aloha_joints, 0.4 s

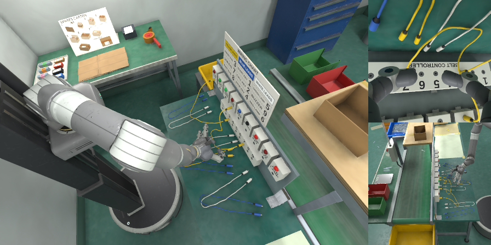R joints 63 79 20 112 -33 -44 -98, 551 -219 858, 74 10 -66, -3 99 11, 34, tips 0 -30 158, 30 125 157, 0 28 160, -30 124 157. Torso joints 987. Base. Camera 286 -576 1781, 17 53 -83, 87 -48 -13
[1.103, 1.374, 0.351, 1.953, -0.569, -0.761, -1.716, 0.22, 0.000, -0.030, 0.158, 0.030, 0.125, 0.157, 0.000, 0.028, 0.160, -0.030, 0.124, 0.157, 0.987, 0.000, 0.000, 0.000]

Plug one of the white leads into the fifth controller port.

[1.003, 1.427, 0.391, 1.842, -0.462, -0.727, -1.738, 0.22, 0.000, -0.030, 0.158, 0.030, 0.124, 0.157, 0.000, 0.028, 0.160, -0.030, 0.124, 0.157, 0.982, 0.000, 0.000, 0.000]
